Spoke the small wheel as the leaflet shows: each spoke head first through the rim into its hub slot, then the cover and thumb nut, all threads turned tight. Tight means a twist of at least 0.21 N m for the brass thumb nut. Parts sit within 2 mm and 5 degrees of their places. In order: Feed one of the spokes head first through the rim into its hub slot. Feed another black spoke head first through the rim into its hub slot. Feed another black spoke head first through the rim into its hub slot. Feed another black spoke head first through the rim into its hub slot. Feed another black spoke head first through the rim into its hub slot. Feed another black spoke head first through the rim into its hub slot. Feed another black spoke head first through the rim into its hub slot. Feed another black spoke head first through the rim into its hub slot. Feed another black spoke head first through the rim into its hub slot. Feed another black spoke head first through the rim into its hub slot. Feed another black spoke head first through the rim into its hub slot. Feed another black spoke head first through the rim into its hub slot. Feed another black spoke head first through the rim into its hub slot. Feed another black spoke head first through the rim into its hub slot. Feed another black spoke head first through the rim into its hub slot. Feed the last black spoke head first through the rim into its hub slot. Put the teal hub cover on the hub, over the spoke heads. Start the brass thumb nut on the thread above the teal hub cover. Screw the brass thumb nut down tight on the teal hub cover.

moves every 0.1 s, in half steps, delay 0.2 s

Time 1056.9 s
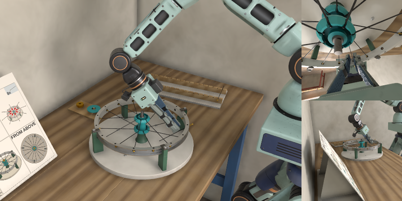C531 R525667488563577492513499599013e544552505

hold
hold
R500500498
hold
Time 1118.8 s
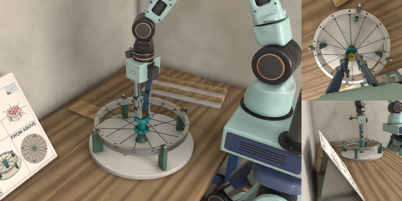C531 R499652491501600500564499576027e552514486

hold
R500500502500532500500
R500500502500564500500
R500500502500588500500
R502500502500602500500
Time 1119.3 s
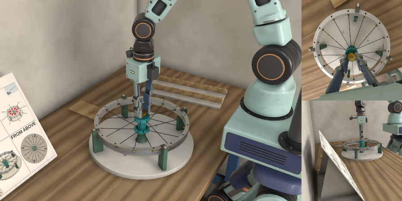C531 R499652491501600500571499570027e552514486

R502500502502608500500
R502500502502610500500
R502500502502610500500
R503500503500608500500
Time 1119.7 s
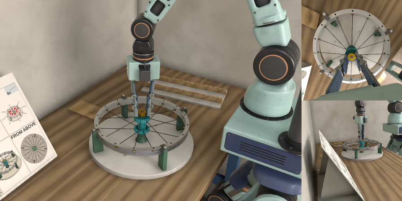C531 R498652491501600500600499494027e551513480

R503500503500608500500
R504500501502608500500
R504500501502608498500
R506500501500608498500e491502469
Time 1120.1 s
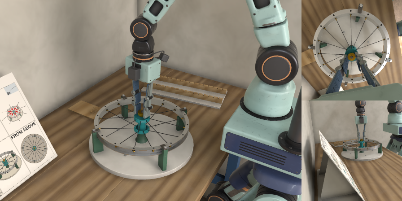C531 R498652491501600500571499430027e550513477

R506500501500608500500
R506500499502606500500
R506500499500610498500
R504500499500610498500
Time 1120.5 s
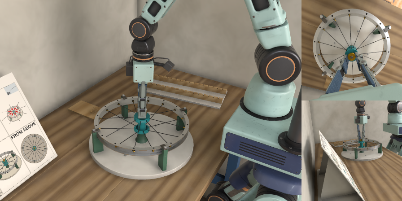C531 R498652491500600500498500400027e548513471

R504500499500610498500
R505500497500608500500
R505500497500610500500
R505500497500608500500
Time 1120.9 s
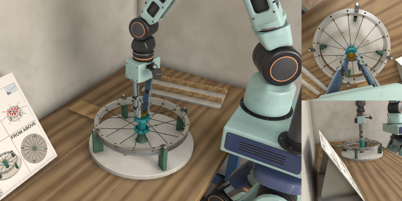C531 R498652492500600500418501442027e546514464

R503500497500610500500
R503500497500610500500
R503500497500606500500
R503500497500608500500e487512460
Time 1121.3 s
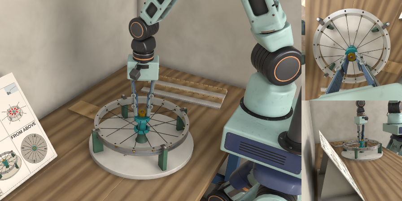C531 R498652492501600500402501521027e544516458

R501500496502608500500
R500500498502608500500
R500500498502594500500
R500500498502574502500
